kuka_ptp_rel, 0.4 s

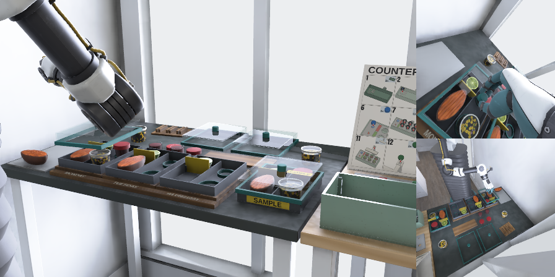R joints 5 37 100 9 -79 52, 446 -490 133, 0 0 -100, 69 -72 0, 14, tips 13 33 124, 23 62 125, 5 61 124, -10 43 56, -22 42 51. Torso joints 392. Base. Camera -744 -80 439, 81 -52 -28, -55 -84 -2

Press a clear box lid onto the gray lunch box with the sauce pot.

PTP_REL {A1 0.97, A2 -5.21, A3 -4.14, A4 -6.68, A5 1.70, A6 -0.24}
GRIP(0.0)
